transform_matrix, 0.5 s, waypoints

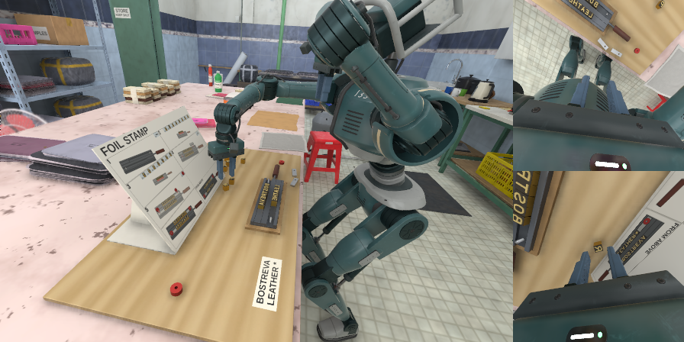R 508 17 82, 1 0 -100, 86 50 1, 32. L 208 -26 348, 0 -1 -100, 7 -100 1, 32. Base. Camera 478 714 480, -9 -87 -48, -100 7 6
right matrix: -0.504 0.864 0.008 0.508 0.864 0.504 0.001 0.017 -0.003 0.007 -1.000 0.082; gripper: 0.032
left matrix: 0.997 0.074 0.003 0.208 0.074 -0.997 -0.009 -0.026 0.002 0.009 -1.000 0.348; gripper: 0.032
base: 0.000 0.000 0.000

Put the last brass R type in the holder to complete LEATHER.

right matrix: -0.528 0.849 0.003 0.508 0.849 0.528 0.005 0.017 0.003 0.005 -1.000 0.038
left matrix: 0.996 0.089 0.002 0.208 0.089 -0.996 -0.006 -0.026 0.002 0.006 -1.000 0.348
